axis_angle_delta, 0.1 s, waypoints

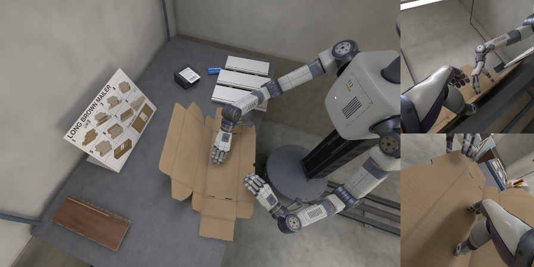R 637 46 17, 19 -2 -98, 23 97 2, 96, tips 14 -13 122, 20 102 125, 4 109 126, -12 107 121, -28 103 103. L 527 223 59, 49 -71 -51, -29 42 -86, 57, tips 15 -7 124, 21 -79 125, 4 -79 125, -12 -80 122, -27 -82 109. Base. Camera 779 490 982, -4 -50 -86, -100 9 0

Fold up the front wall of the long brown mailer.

right position: -0.1 -0.2 -1.6; rotation: -0.69 0.72 -0.09 1.5; gripper: 8.9; thumb: 0.2 0.3 0.1; index: 0.1 -0.6 0.2; middle: 0.0 -0.2 0.0; ring: 0.0 0.1 0.1; little: 0.0 0.1 0.0
left position: 3.9 -1.3 3.0; rotation: 0.83 0.56 -0.01 12.3; gripper: 4.4; thumb: 0.0 -1.2 0.0; index: 0.0 0.0 0.0; middle: 0.0 0.1 0.0; ring: 0.0 0.0 0.0; little: 0.0 -0.1 0.0
base: 0.1 0.0 0.0
